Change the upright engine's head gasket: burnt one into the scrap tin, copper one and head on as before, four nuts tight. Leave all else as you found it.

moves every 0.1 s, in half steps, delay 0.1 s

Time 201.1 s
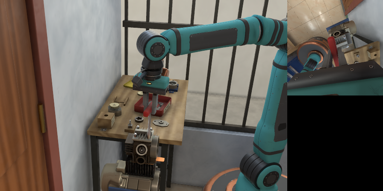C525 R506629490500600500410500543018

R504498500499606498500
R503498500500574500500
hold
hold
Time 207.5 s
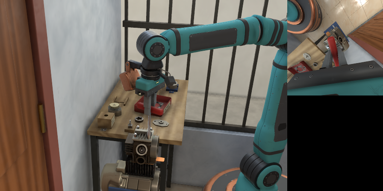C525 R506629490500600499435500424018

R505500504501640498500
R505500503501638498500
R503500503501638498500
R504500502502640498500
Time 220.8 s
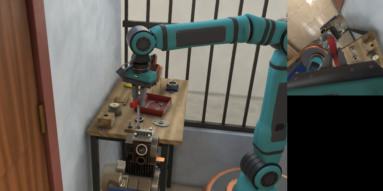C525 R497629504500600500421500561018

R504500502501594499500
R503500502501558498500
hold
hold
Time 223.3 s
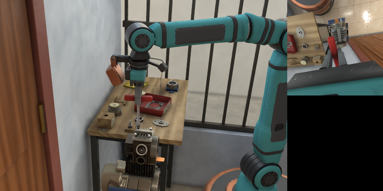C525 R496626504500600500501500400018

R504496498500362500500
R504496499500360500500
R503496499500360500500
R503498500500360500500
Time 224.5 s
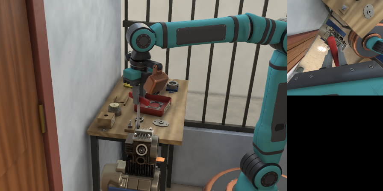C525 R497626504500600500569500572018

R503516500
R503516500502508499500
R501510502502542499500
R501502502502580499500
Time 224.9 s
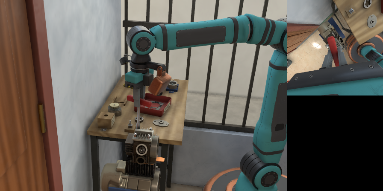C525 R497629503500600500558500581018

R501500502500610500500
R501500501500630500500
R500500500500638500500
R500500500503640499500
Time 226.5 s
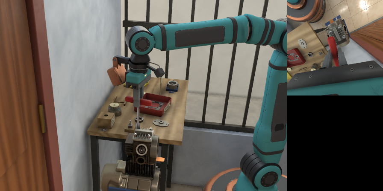C525 R496629504500600499451499413018

R504500502502640499500
R503500503501640499500
R505500503501640498500
R504500501501640498500
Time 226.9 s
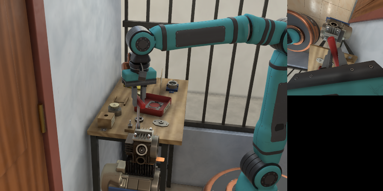C525 R496629504500600499403500475018

R504500501502640498500
R504500502502640498500
R504500501501640498500
R505500502500626500500
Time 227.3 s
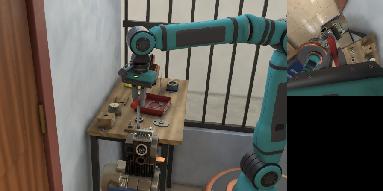C525 R497629504500600500421500561018

R506500501502606499500
R504500501501574499500
hold
R504500502501516498500
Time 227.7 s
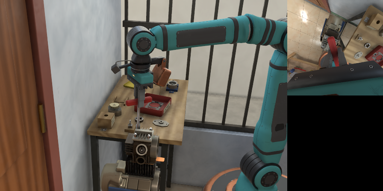C525 R497629504500600500460500592018

hold
hold
R504498502
R504486502
R504476502501496498500
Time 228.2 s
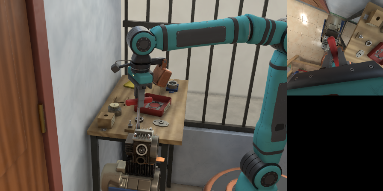C525 R497629504500600500462500592018

R501476503501472498500
R501484503501444498500
R501494503500408500500
R501496503500384500500
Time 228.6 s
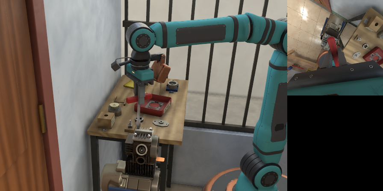C525 R497626504501600500445500584018

R502496501499368502500
R500496500501362501500
R500498500501362502500
R500498500501362502500
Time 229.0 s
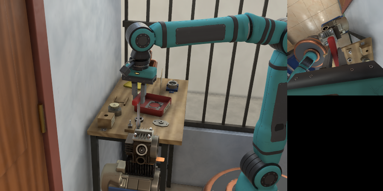C525 R496626504500600500401500514018

R500498502500360500500
R500498502500360500500
R500498500500360500500
R501498498500360500500
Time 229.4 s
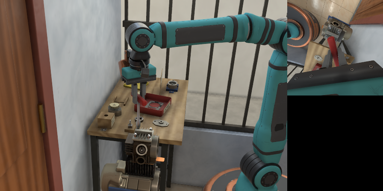C525 R496626504500600501421501438018

R501496498499360502500
R502496499498360501500
R502496499498362501500
R502498499500362500500
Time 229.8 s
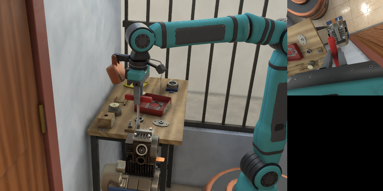C525 R496626504500600500490500400018

R502498500500360500500
R502498498500360500500
R503498499500360500500
R504498500500360500500
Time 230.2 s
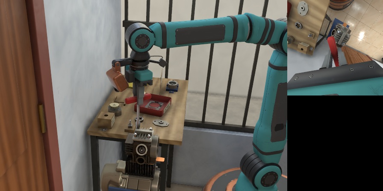C525 R496627504500600500557500418018

R506498500500360500500
R506498501500360500500
R504496500500360500500
R502496501500360500500
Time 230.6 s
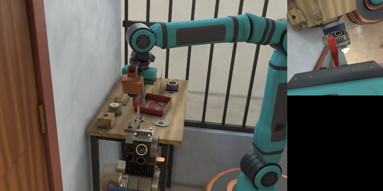C525 R497627503500600500600500495018

R504496502500360500500
R504498503500362500500
R504498501500382500500
R503500502501406498500
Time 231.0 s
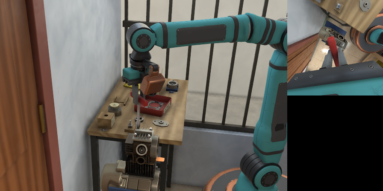C525 R497627504500600500574501567018

R501506501501442499500
R503516500
R503518500500508500500
R503510501500542500500
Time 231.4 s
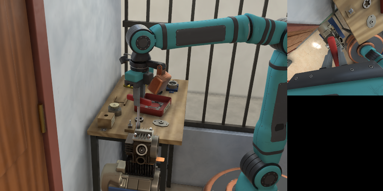C525 R497628504500600500556500583018

R501500502500580500500
R500500500502610499500
R500500500501628499500
R500500500500636500500
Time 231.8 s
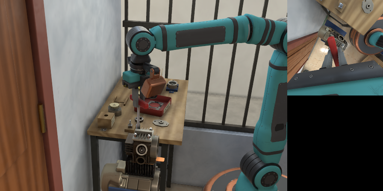C525 R497629503500600500587500550018

R499500502500638500500
R500500502500640500500
R500500502502640500500
R500500502502640500500
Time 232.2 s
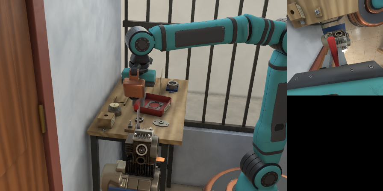C525 R496629503501600499593499463018

R501500504503640501500
R502500503503640501500
R501500504503640500500
R502500504500640500500
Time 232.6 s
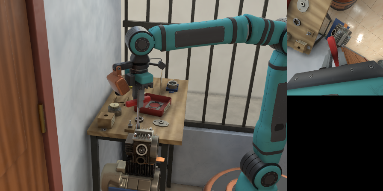C525 R496629503500600500547500412018

R502500505500640500500
R503500505502640500500
R504500504502638498500
R503500503502638498500
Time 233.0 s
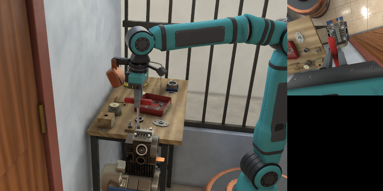C525 R496629504500600499459499409018

R503500503502638499500
R504500502502640499500
R504500501501640499500
R503500502501640498500
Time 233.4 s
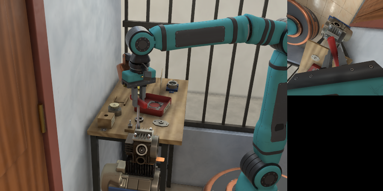C525 R496629504500600499406500466018

R504500501501640498500
R504500501502640498500
R504500502502640500500
R504500501502638499500
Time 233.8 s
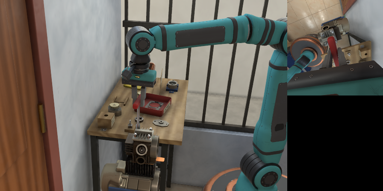C525 R496629504500600500406500535018

R504500500500626500500
R504500502500606500500
R504500501501574498500
R503500502501540498500
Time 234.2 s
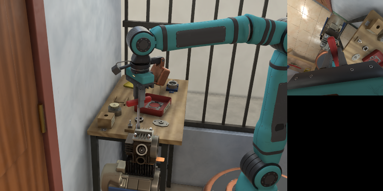C525 R497629504500600500455500589018

R504500502501516498500
hold
hold
R504498502
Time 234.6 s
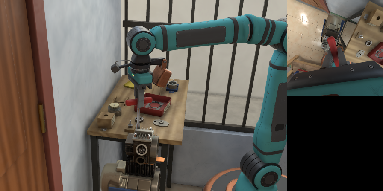C525 R497629504500600499462500593018

R502486501
R502476501501494498500
R502476501500472500500
R504484502500444500500
R503492503500408500500
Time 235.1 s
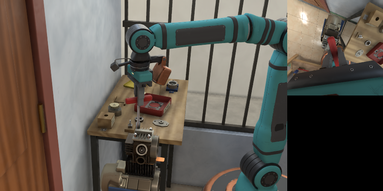C525 R497627504501600500458500591018

R501496503500382500500
R499498502502368501500
R499498501500362503500
R500498500501362502500
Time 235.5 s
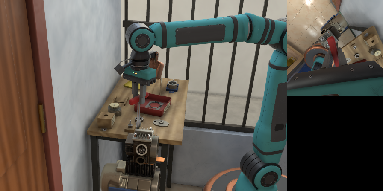C525 R497627504501600500410500543018

R501496502500360500500
R500498500500360500500
R500498500500360500500
R500498500499362502500
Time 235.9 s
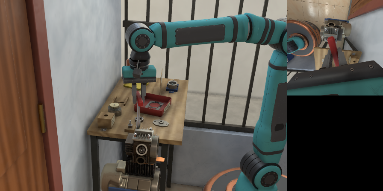C525 R496627504500600500403501474018

R501496498499362502500
R501496498500360500500
R502498499500360500500
R502498499500360500500
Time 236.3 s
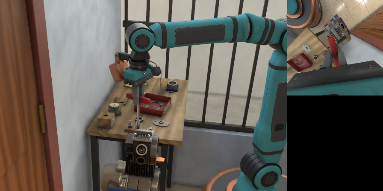C525 R496627504500600500461500408018

R502498499498362501500
R504496500500360500500
R504498500500360500500
R504498499500360500500
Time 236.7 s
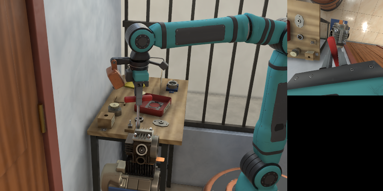C525 R496627504500600500539500408018

R503498499500362500500
R503498500500362500500
R504498499500360500500
R504498500500360500500
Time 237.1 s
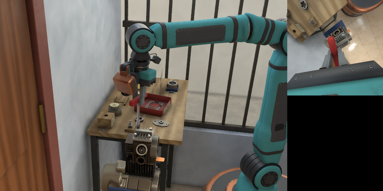C525 R496627503500600500589500455018

R504496501499360498500
R504496502500360498500
R504496503500362500500
R504498501500380500500
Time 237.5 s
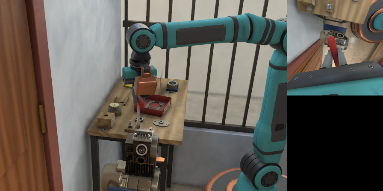C525 R497627503500600500590500543018

R503498502500406500500
R501506501500442500500
R501516502
R503516500500508500500
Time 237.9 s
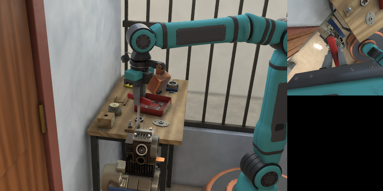C525 R497627504500600500559500581018

R503510501500538500500
R502502499500576500500
R500500500500606500500
R500500500501628499500
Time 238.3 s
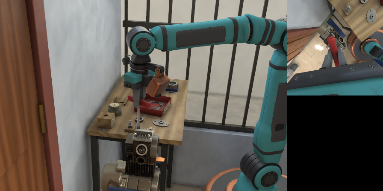C525 R497629503500600500570500571018

R500500500500640500500
R499500502500642500500
R500500502500642500500
R500500502500642500500
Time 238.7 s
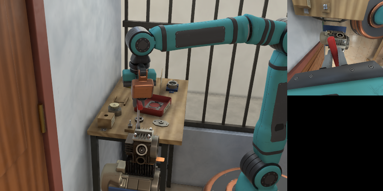C525 R496629503500600500600500493018

R500500502502644500500
R501500504502644499500
R502500503502646499500
R501500504501646499500
